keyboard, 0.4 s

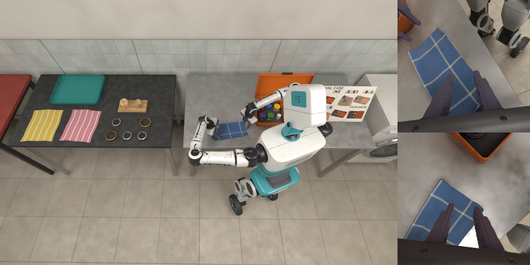R 357 1447 865, 6 100 8, 56 3 -83, 40. L 163 1450 792, 54 84 6, -31 27 -91, 40. Base. Camera 1530, -1 87 48, 100 1 0

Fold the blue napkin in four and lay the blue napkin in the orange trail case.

R> a2 r8 w24 k4 q16 j1 L> d28 r5 w6 i5 e12 j9
